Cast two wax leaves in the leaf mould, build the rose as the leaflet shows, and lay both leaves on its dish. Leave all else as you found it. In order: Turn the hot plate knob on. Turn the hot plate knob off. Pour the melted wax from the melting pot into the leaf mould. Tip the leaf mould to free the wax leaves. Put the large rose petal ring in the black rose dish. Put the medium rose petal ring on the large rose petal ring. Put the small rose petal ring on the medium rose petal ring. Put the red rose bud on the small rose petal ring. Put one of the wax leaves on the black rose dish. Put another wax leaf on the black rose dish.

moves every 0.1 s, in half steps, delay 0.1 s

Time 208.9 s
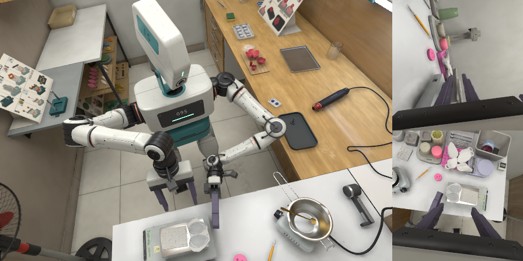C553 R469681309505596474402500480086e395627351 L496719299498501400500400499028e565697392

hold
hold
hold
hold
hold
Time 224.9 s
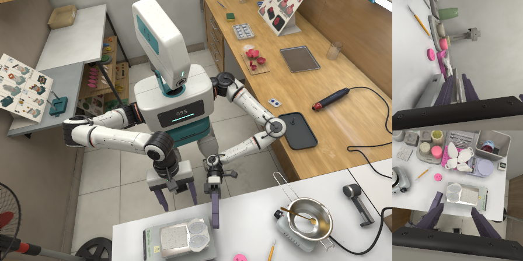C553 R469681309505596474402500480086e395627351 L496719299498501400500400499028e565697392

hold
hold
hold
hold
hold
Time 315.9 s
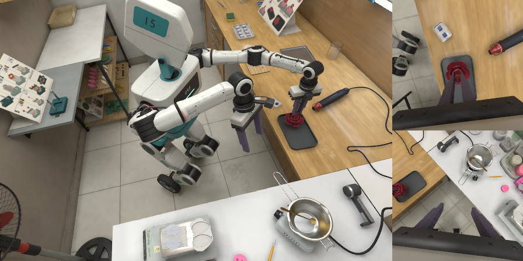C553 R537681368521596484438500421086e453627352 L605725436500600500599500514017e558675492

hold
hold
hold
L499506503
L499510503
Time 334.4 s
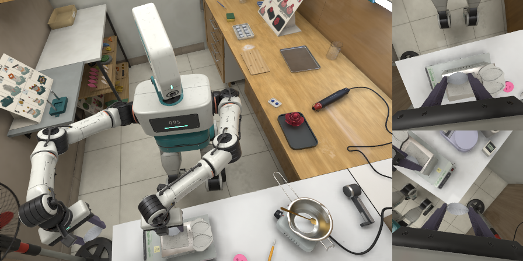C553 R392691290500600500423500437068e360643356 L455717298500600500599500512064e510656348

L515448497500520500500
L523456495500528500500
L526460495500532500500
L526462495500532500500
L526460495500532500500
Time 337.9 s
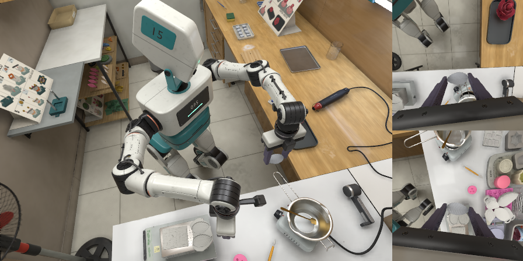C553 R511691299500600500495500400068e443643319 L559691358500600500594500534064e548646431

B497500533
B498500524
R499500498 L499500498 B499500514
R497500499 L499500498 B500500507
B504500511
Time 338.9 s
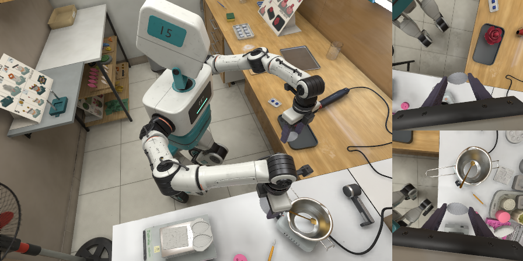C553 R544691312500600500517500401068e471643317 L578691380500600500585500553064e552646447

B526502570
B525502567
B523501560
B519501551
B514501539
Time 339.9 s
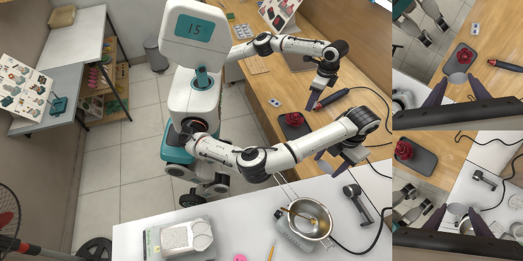C553 R598691342500600500548500412068e527643324 L607691418500600500562500578064e561646472

L500502500
R500500500
hold
hold
L500516500500508500500
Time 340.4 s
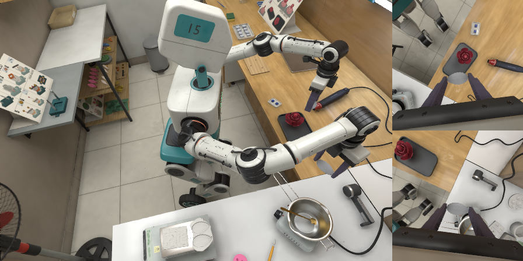C553 R598691342500600500548500412068e527643324 L607691418500600500562500578064e561646472

L500534500500516500500
L502556499500524500500
L501570497500530500500
L499578498500534500500
L500578500500536500500e514532522
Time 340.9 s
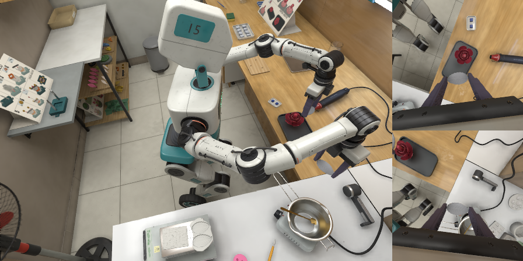C553 R598691342500600500548500412068e527643324 L607705418500600501577500564064e565654478

L501578497498536501500
L501576497498534501500
L499578498500534500500
L499578498500536500500
L501578497500536500500
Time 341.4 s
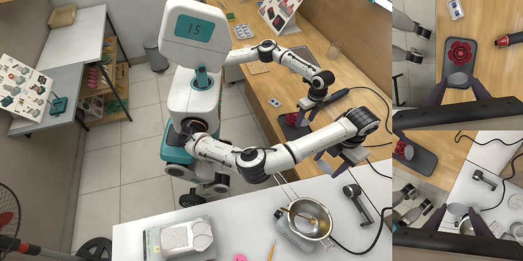C553 R598691342500600500548500412068e527643324 L607724417500600500593500537064e568662481

L502576499499532498500e508536505
L500568500499520498500e504526507
L500556500500510500500
L500536500
L499516498500500500511
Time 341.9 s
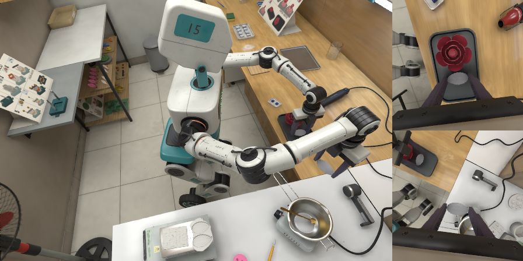C553 R598691343500600500548500412068e527643324 L608744417500600500599500514064e570672481

L500504500
hold
hold
hold
hold
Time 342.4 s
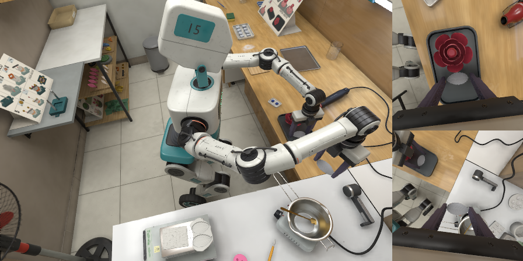C553 R598691342500600500548500412068e527643324 L608746417500600500599500514075e570673481

R501502502
R503506512500492500500
R506514527500484500500 L500500500
R509522547500476500500 L500488500
R510528560500468500500 L500470500
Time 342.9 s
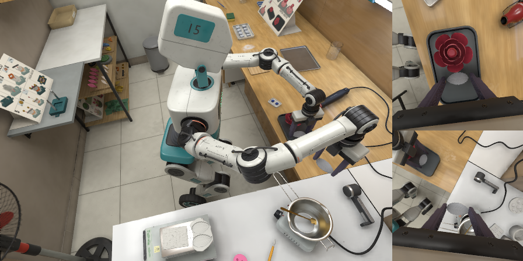C553 R598693345501600500553500415068e528644324 L608746417500600500599500514075e570673481

R511530565500464500500 L500444500
R511530565500464500500 L501424502
R511532565500464500500 L499414510e493454507
R513530565500464500500 L496414524e493452519
R512530563500464500500 L493434552e496464550
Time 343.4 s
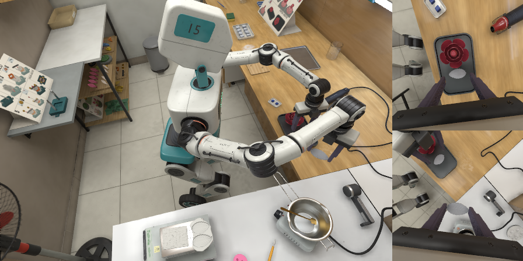C553 R601701363500600500578500437068e535647330 L608730418500600500599500514075e569665482

R512530563502464499500 L490458578e495476581
R513532565502464499500 L489472590
R513530565500464500500 L489476593
R511530565500464500500 L488478596
R511532565500464500500 L488478596e477492586
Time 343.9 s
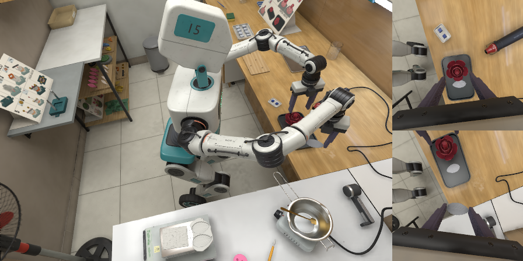C553 R605709380500600500595500468068e542650340 L605717438501600500599499514075e567658503

R512532563502466499500 L487478594e473490579
R513532565502466499500 L487480594e471498576
R512534563500464500500 L487480594e469500570
R511544562500466500500 L489478590e466500565
R507568543500476500500 L491482570e470500550
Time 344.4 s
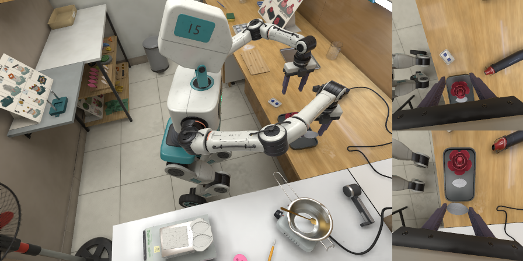C553 R608720400500600500600500505068e550657355 L601711467501600500599500514075e558657529

R504588521499488498500 L493488548
R503584508502496499500 L496496524
R501566502 L500498507
R499540498
R500520500 L500500500500500500500
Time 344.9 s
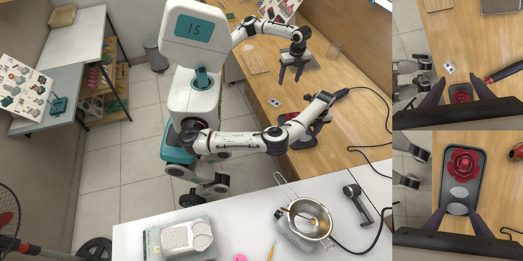C553 R609738405500600500599500514068e552665356 L600709476500600500599500514075e555658533

hold
hold
hold
R501504494499500498500
R501512490
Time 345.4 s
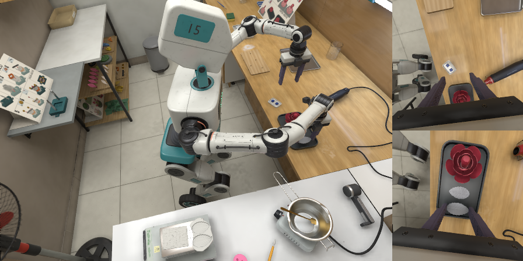C553 R609741405500600500599500513068e552667356 L600708476500600500599500514075e555658533

R501520487
R503524486
R502518492
R501508497500500500511
hold
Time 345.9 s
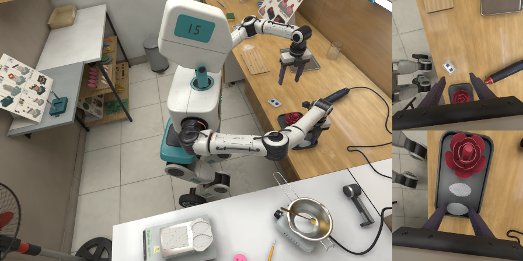C553 R610746402500600500599500513068e552669354 L600709476500600500599500514075e555658533

hold
R500500500
hold
hold
R500498500
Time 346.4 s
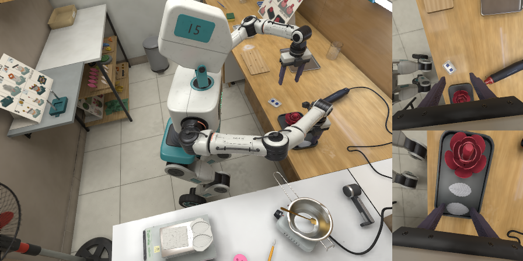C553 R610746402500600500599500514079e552669354 L600709476500600500599500514075e555658533

R500484500
R500466500e497474502
R500440500
R500420500
R498408494
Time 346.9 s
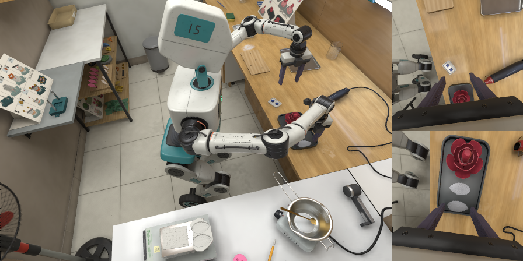C553 R610736402501600500599499513079e551662354 L600708476500600500599500514075e555657533

R496406483
R494420454
R490442426
R489458409
R489468405
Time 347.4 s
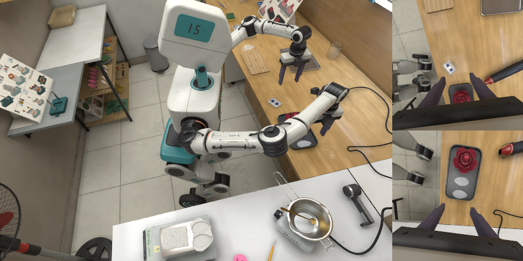C553 R608716392501600500599499514079e547654348 L600709476500600500599500514075e555658533

R488472403
R487472402
R487472402
R488472403
R488472403e469488463
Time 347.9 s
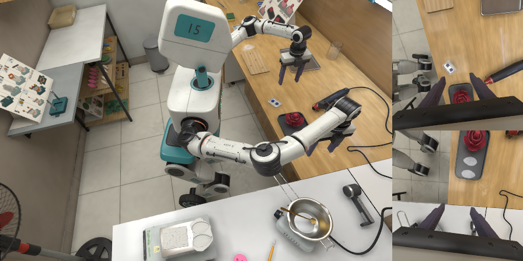C553 R605707363501600500599499514079e536652329 L600708476500600500599500514075e555658533

R487472406
R489478424
R494486447
R497492473
hold
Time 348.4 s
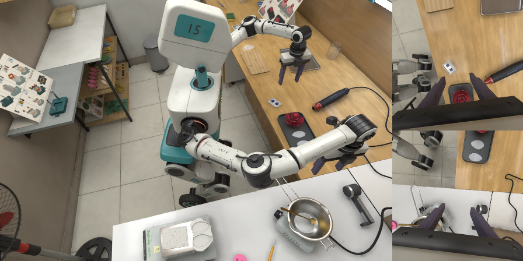C553 R602701342501600500599499513079e531651323 L600709476500600500599500514075e555658533

hold
hold
hold
hold
hold
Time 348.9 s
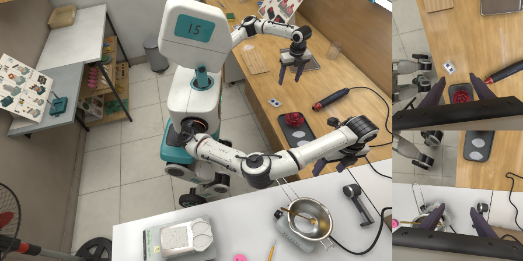C553 R602701342500600500599500514079e531650323 L600708476500600500599500514075e555657533

hold
hold
hold
hold
hold
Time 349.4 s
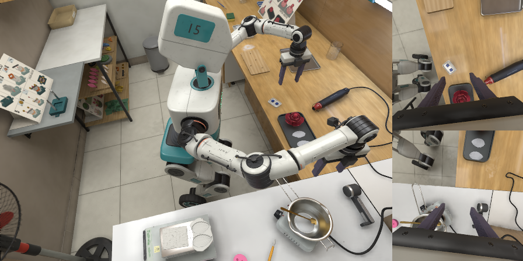C553 R602701342500600500599500514079e531650323 L600708476500600500599500514075e555657533

hold
hold
hold
hold
hold
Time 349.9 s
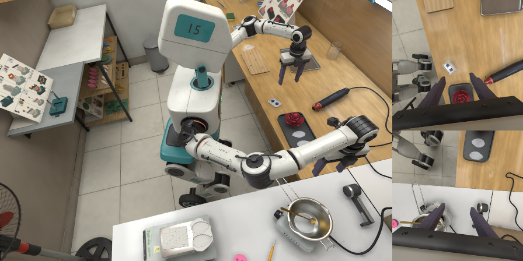C553 R602701342500600500599500514079e531650323 L600709476500600500599500514075e555657533

hold
hold
hold
hold
hold
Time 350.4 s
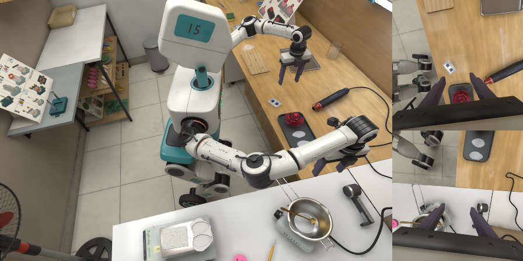C553 R602701342500600500599500514079e531650323 L600709476500600500599500514075e555657533

hold
hold
hold
hold
hold
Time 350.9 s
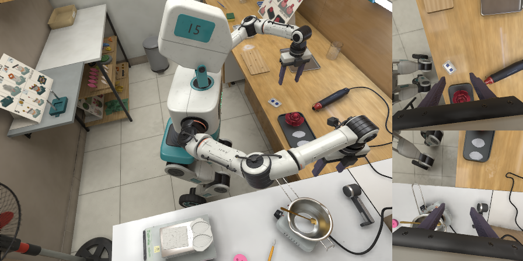C553 R602701342500600500599500514079e531650323 L600709476500600500599500514075e555657533

hold
hold
hold
hold
hold
